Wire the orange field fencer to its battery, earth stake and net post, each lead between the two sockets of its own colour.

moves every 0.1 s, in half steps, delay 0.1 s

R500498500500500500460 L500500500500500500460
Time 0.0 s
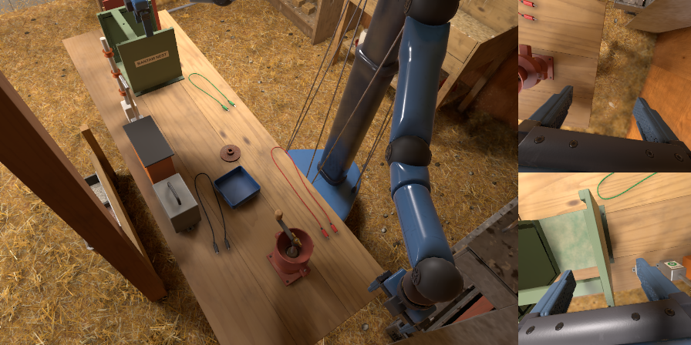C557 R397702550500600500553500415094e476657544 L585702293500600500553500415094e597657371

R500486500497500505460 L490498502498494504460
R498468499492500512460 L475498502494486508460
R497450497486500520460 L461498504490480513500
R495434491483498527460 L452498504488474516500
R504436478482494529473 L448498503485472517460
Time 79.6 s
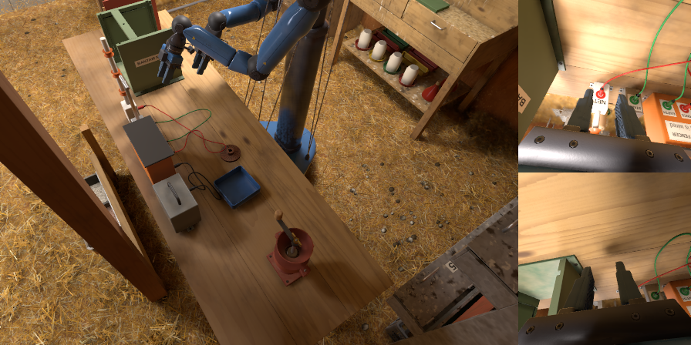C557 R442753552458587473554500416036e523709625 L413738519458586473555500416036e510713512

hold
hold
hold
hold
hold
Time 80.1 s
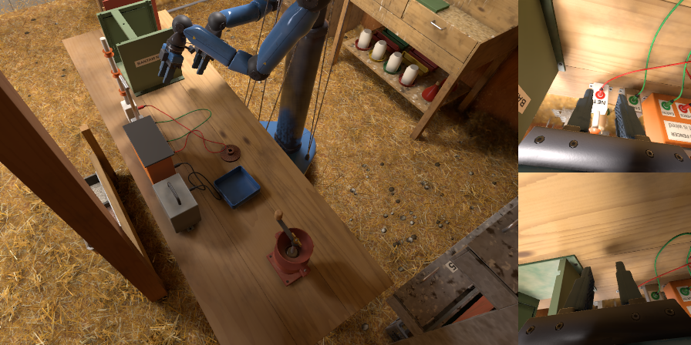C557 R442753552458587473554500416036e523709625 L413738519458587472555500416036e510713512

hold
hold
hold
hold
hold
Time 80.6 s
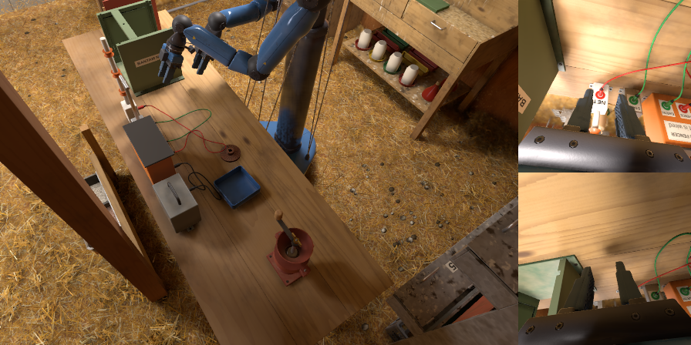C557 R442753552458587473554500416036e523709625 L413738519458587472555500416036e510713512

done
